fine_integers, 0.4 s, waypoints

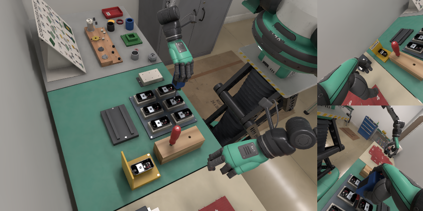R 367 -123 995, 0 12 -99, -6 99 12, 36, tips 14 21 124, 21 71 125, 4 72 125, -13 69 122, -27 67 109. L 440 243 1006, -1 -3 -100, -97 26 0, 54, tips 15 -12 124, 23 -81 125, 6 -81 126, -10 -40 66, -21 -40 59. Base. Camera 775 337 1584, -35 -49 -80, -89 45 11
36669,-12270,99474,989,-31335,-1881,3580,1413,2067,12387,2138,7091,12522,399,7202,12520,-1310,6907,12164,-2719,6704,10911,44035,24301,100556,18941,-24764,233,5379,1507,-1223,12434,2349,-8094,12512,613,-8110,12553,-982,-3991,6609,-2097,-3952,5949,0,0,0

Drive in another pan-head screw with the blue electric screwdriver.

36687,-12232,99120,755,-31293,-1759,2062,1721,6264,10693,1982,4832,11790,374,5808,12110,-1234,6277,11973,-2712,6691,10909,44100,24284,100534,18938,-24762,224,5388,1513,-1166,12433,2348,-8111,12514,610,-8114,12549,-984,-3992,6606,-2073,-3953,5963,14,-4,5
